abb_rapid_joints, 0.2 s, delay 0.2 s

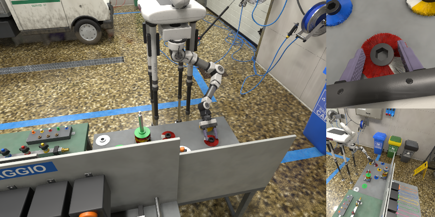R joints -86 65 118 116 -7 -47 114, 754 115 31, 79 3 -62, 3 -100 0, 59. Torso joints 669. Base. Camera 1588 -380 1079, -75 15 -65, 21 98 -2
MoveAbsJ [-85.5,64.7,118.4,116.2,-6.9,-46.7,113.5], vmax, fine, tool0;
g_MoveTo 59.5;
Set_torso [668.9];
Set_base [0.0,0.0,0.0];

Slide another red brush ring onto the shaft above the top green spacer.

MoveAbsJ [-85.5,64.4,118.6,115.8,-6.4,-46.4,113.4], vmax, fine, tool0;
g_MoveTo 19.5;
